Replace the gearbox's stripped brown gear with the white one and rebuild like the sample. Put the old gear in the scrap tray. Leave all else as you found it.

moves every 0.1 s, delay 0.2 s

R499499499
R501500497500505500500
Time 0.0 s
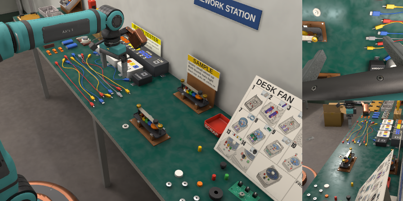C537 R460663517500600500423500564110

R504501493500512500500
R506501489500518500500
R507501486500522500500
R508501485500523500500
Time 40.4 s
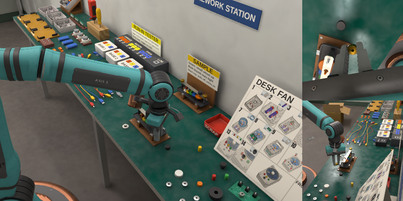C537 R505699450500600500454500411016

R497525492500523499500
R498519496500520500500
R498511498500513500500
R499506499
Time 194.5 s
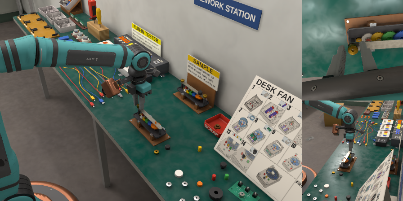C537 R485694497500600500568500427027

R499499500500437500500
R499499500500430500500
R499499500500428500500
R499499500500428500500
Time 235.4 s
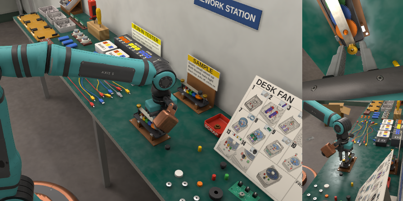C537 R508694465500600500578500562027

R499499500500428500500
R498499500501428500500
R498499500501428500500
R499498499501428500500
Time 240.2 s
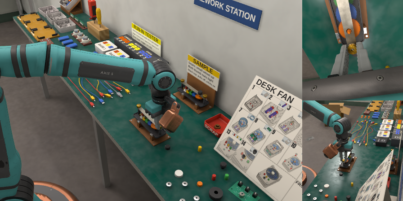C537 R508694464500600500591500542016

R499498500500570500500
R499498500500564500500
R499498500500545500500
hold
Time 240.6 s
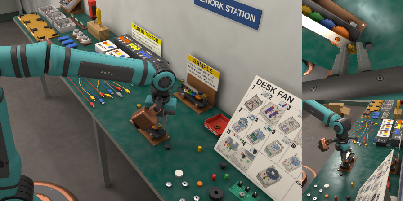C537 R508694464500600500593500464016

hold
hold
hold
R499498500500501500511
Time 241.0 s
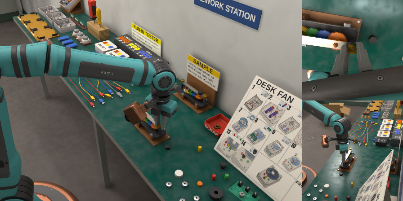C537 R508694464500600500584500446016

hold
hold
R499499500
R499499500500498500500
R499499500500486500500
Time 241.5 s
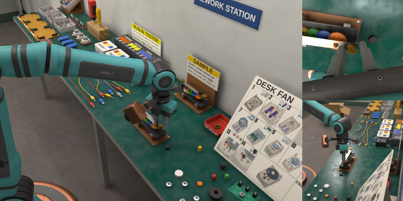C537 R508693465500600500584500445027

R499499500500473500500
R499499500500463500500
R498499500500461500500
R498498500500472500500
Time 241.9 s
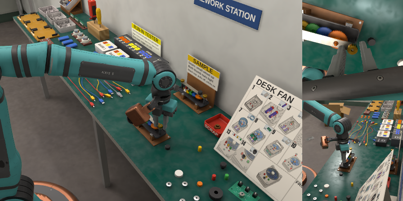C537 R508694465500600500594500466027

R498498500500485500500
hold
R499499500500499499473
hold
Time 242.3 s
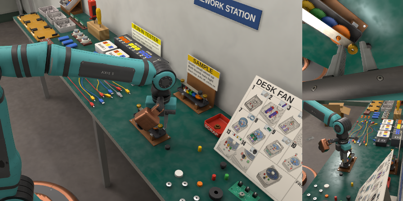C537 R508694465500600500600500491027

hold
R499499500500500500500
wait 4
R499499500500516500500
R499499500500533500500
R499499500500552500500
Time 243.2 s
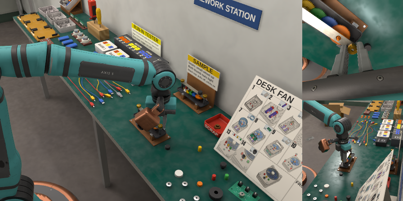C537 R508694465500600500600500491017

R499499500500562500500
R499499500500562500500
R499498500500554500500
R498498500501536500500
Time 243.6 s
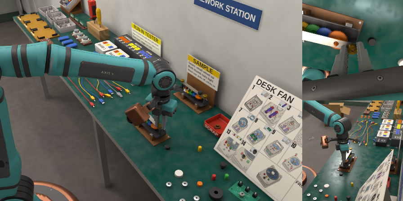C537 R508694465500600500579500438017

hold
hold
R498498500500503500500
hold
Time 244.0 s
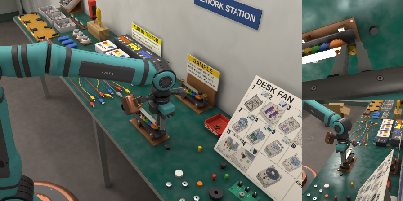C537 R508694465500600500550500413016

hold
hold
R498498500500501500511
hold
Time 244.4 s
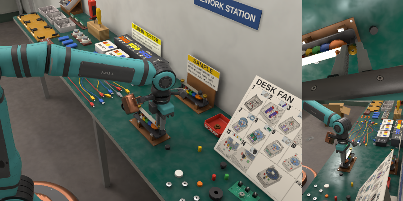C537 R508694465500600500549500413016

hold
R499499499
hold
hold
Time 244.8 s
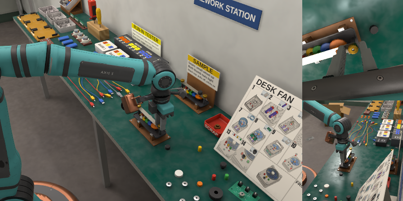C537 R508693465500600500548500412027

hold
R499491500
R499483500500499500507
R501478497500494500500
R503478492500488500500
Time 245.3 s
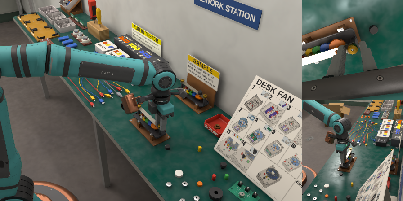C537 R508693464500600500548500412027

R507483486500482500500
R510488482500478500500
R511497480500476500500
R511507481500476500500
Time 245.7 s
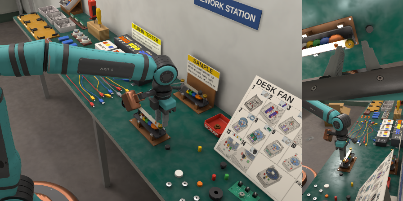C537 R510686462500600500560500420034

R509515484500476499500
R506521488500476499500
R504524491500475499500
R502526493499475500500
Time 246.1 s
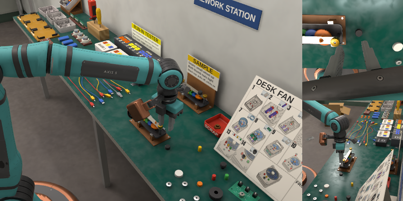C537 R514689456500600501580501440034

R502526495499475500500
R500526497499475500500
R500523499500476500500
R499518500500476499500
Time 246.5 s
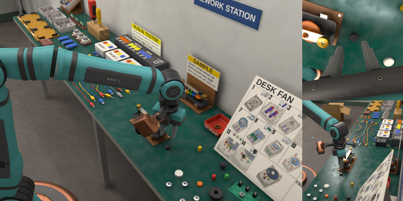C537 R515698453500600500594500466034

R499513500500477499500
R499508500500478499500
R499503500500485500500
hold
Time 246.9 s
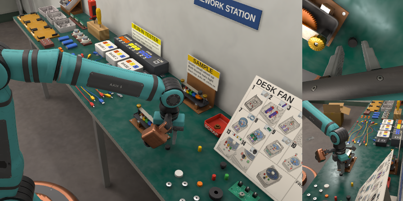C537 R515704453500600500600500493034

hold
hold
hold
R498505499
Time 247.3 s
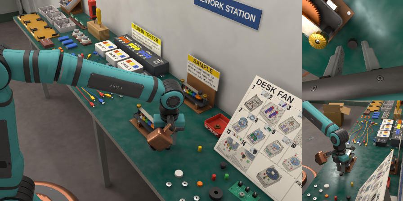C537 R515705453500600500600500503034

R498512499
R498515499
R499513499
R499508500
R499504500
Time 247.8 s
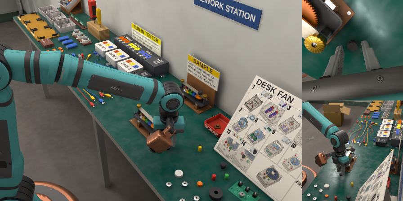C537 R515709453500600500600500503034

R499502500
hold
hold
R499498500500500500466
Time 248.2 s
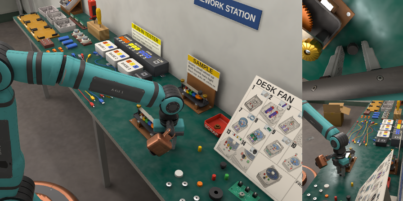C537 R515711453500600500600500503034

hold
hold
hold
hold
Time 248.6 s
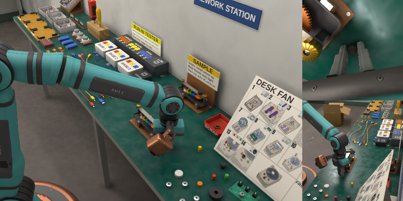C537 R515711453500600500600500503019

hold
R498490500
R498480501500499500500
R497465503500498499500
R494454507500497500500
R490447514500496500500
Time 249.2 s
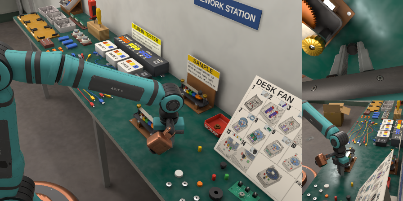C537 R515706453500600500600500504019

R485446521500495500500
R479454530500495500500
R475466536501494500500
R476485536501494500500
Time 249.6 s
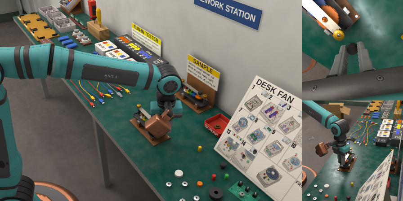C537 R511689459500600499600500509019

R480502530501494500500
R487512520500495500500
R492513510500496500500
R496510504500497500500
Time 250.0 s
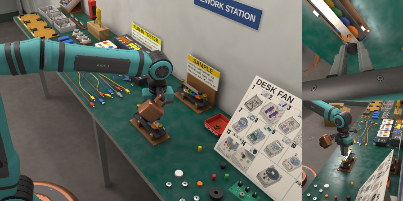C537 R504687470500600500599500515019

R498506501500498500500
hold
R499500500500499500500
hold
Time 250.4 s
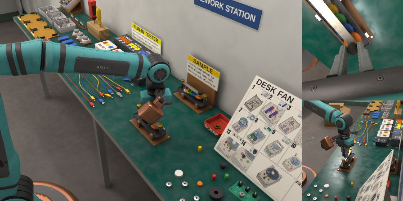C537 R503690471500600500598500518019

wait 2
R499500500
R499501500500499500500
R499504500500492500500
R499505500500485500500
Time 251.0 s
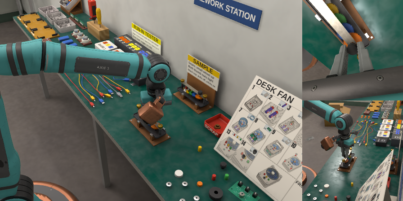C537 R503691471500600500598500519019

R499507500500479500500
R499507500500477500500
R499508500500476500500
R499509500500476500500
